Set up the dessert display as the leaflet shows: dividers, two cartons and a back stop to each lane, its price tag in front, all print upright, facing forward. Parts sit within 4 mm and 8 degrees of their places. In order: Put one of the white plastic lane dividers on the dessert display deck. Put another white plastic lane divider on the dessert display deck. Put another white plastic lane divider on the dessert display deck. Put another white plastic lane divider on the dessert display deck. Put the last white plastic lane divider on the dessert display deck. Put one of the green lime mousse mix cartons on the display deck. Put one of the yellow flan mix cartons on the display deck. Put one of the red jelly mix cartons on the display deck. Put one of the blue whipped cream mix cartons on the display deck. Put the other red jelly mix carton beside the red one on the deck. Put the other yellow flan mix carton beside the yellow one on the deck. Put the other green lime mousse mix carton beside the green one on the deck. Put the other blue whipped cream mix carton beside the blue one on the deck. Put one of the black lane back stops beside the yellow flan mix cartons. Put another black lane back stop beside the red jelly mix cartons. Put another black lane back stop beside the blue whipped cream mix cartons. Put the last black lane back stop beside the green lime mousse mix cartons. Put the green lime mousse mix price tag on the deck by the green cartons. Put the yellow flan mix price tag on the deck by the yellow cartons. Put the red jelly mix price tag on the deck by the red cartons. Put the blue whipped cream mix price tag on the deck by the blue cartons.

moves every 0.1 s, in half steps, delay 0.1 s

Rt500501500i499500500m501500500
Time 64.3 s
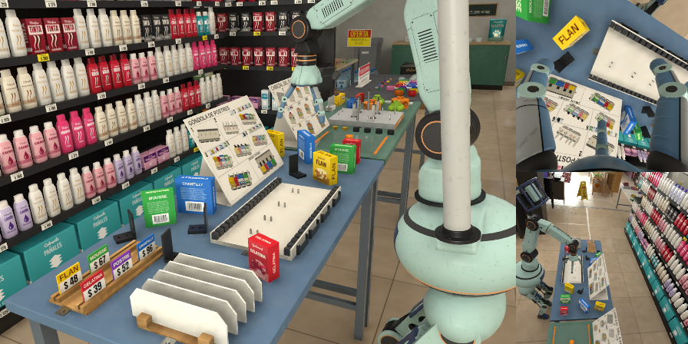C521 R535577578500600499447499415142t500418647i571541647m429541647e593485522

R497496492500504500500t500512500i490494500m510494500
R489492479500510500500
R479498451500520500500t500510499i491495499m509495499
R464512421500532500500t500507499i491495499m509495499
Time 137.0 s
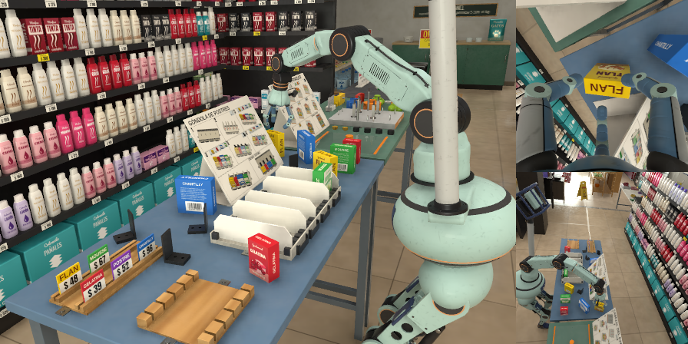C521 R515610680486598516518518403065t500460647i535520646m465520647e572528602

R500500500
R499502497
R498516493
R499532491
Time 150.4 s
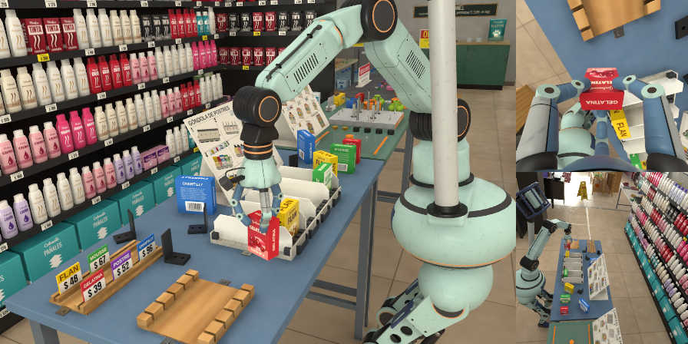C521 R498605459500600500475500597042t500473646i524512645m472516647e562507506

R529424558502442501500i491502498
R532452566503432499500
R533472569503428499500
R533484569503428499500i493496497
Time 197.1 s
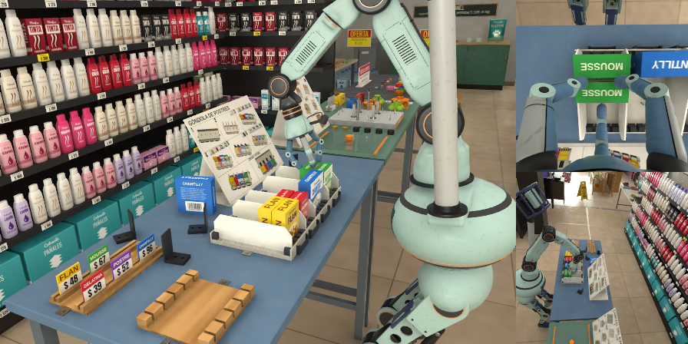C521 R538611564532593484419518444051t500468645i527514645m467518647e578493552

R484454492499490504500t500494501i507505501m498502499
R448466480495470513500t500496500i504504500
R416486467491452522500t500498500
R398498458490442524500
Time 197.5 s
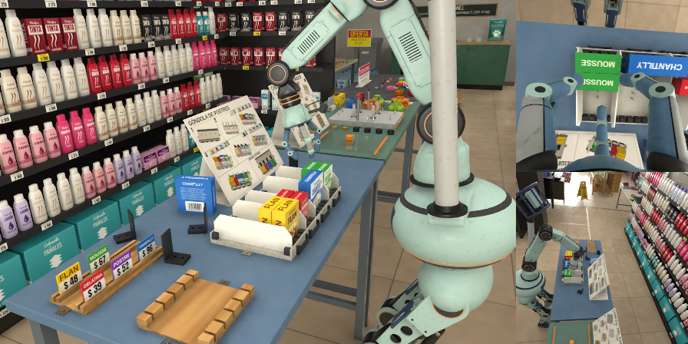C521 R530603561527595486428511431064t500460646i534519646m465520647e579492550

R393500456492436527500i501501500
R390502457495434528500
R392502458498434527500
R389502459501434526500
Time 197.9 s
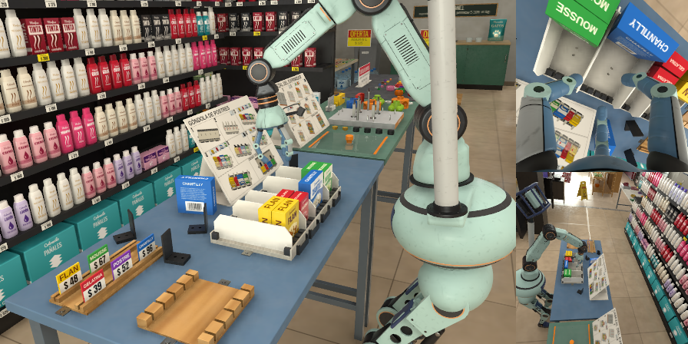C521 R507603552514599492467497406065t500460646i535520646m465520646e570497546

R389502461501434524500
R389504465503434525500
R388504473508434524500
R384502483510432523500
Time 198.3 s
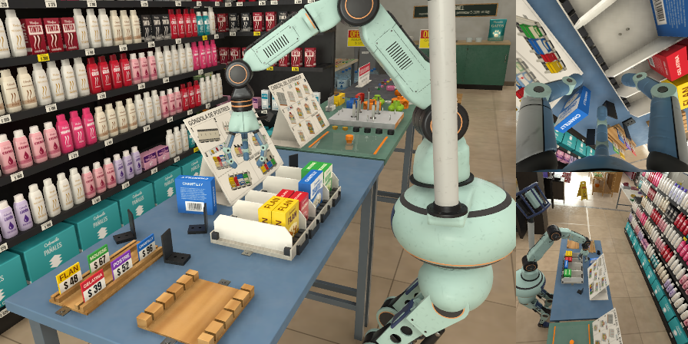C521 R483603545499600497517498401065t500460646i535520646m465520646e559504542

R384504495513434522500
R390506513514438520500
R400506525514446518500
R428514525512462513500
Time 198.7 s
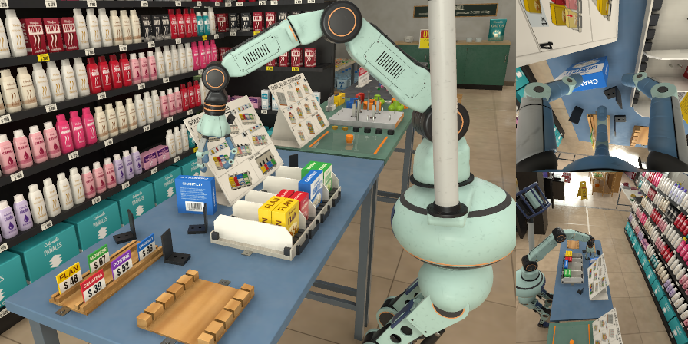C521 R458604545485599503560511420065t500460646i535520646m465520646e548515541

R457520515508478507500
R482516508
R495506502501498503500
R499500502
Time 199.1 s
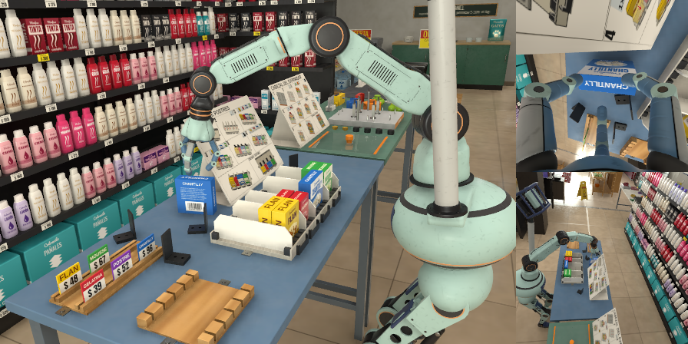C521 R450607548481598505570517430065t500460646i535520646m465520646e545520542

hold
hold
hold
R504516501
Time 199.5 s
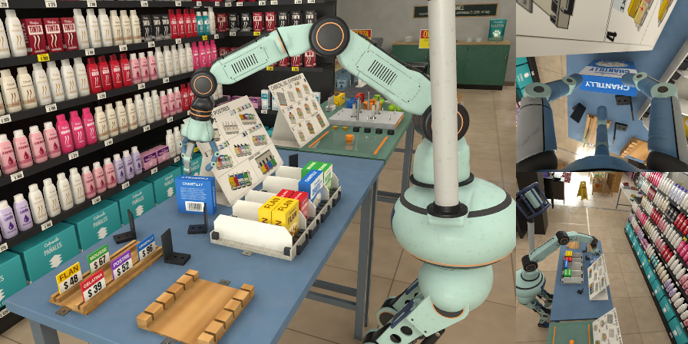C521 R450607548480598505570518431065t500460646i535520646m465520646e545519542

R506532502497500501500
R504542501
R502544501
R501544498
